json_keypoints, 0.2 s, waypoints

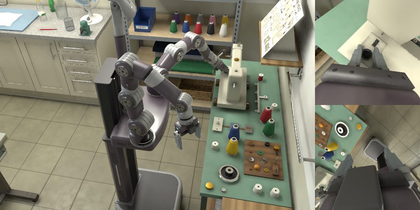R 298 -247 332, 13 -3 -99, -70 -71 -7, 94. L 455 684 75, 62 36 -70, 50 -87 0, 33. Base. Camera 399 -1201 1418, -18 72 -67, 98 20 -4
{"right": {"points": [281.9, -243.2, 450.6, 337.6, -206.4, 335.8, 258.1, -287.7, 327.7]}, "left": {"points": [380.5, 641.6, 159.0, 468.5, 661.4, 75.6, 442.4, 707.0, 75.4]}, "base": [0.0, 0.0, 0.000]}

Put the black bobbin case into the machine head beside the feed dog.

{"right": {"points": [282.0, -243.3, 450.6, 337.7, -206.3, 335.8, 258.2, -287.6, 327.7]}, "left": {"points": [380.0, 641.1, 158.7, 471.7, 654.3, 75.3, 438.1, 712.9, 75.0]}, "base": [0.1, -0.1, 0.000]}
